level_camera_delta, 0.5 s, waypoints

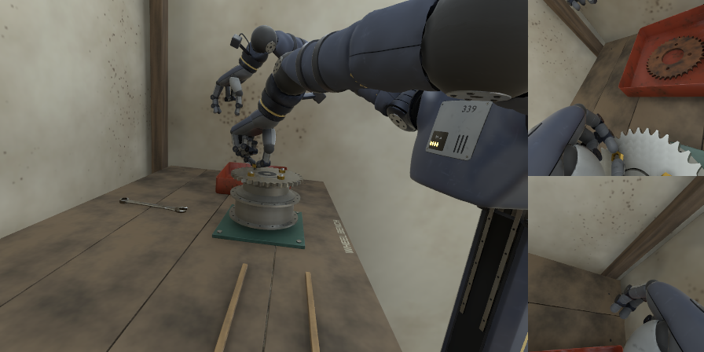R -113 5 845, 0 100 0, -86 0 51, 61, tips 15 9 124, 24 84 125, 6 85 125, -10 40 66, -21 39 59. L -12 125 590, 0 100 0, 67 0 -74, 2, tips 18 -34 107, 18 -57 108, 7 -45 62, -10 -43 56, -22 -41 51. Base. Camera 246, 2 23 97, 100 -8 0

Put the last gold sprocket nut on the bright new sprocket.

R500500500500500500499t500500500i500500500m500500500r500500500l500500501 L500503500500500500505t500504501i499496500m500500500r500500499l500500500 B500500500
